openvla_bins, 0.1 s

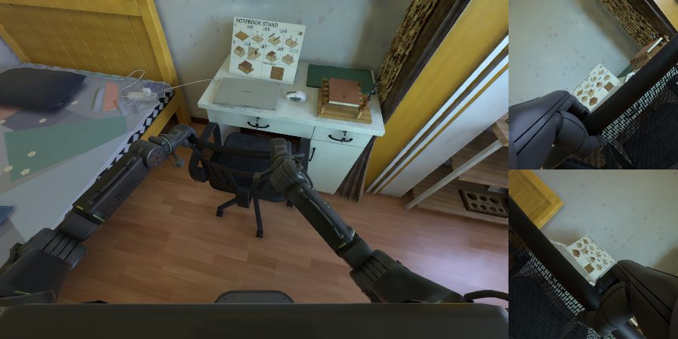R 66 -58 689, 0 10 100, -6 -99 10, 2, tips 14 17 103, 17 32 101, 4 31 98, -9 40 52, -19 35 43. L -215 -107 728, 20 13 97, -35 94 -5, 2, tips 13 -26 104, 16 -40 103, 4 -40 105, -10 -41 102, -23 -71 92. Base. Head 0 54. Camera 1454, 0 -58 -81

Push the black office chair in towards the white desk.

129 125 129 128 128 128 0 128 128 128 128 128 128 128 128 128 128 128 128 128 128 128 129 125 131 128 128 128 0 128 128 128 128 128 128 128 128 128 128 128 128 128 128 128 128 128 128 128 128
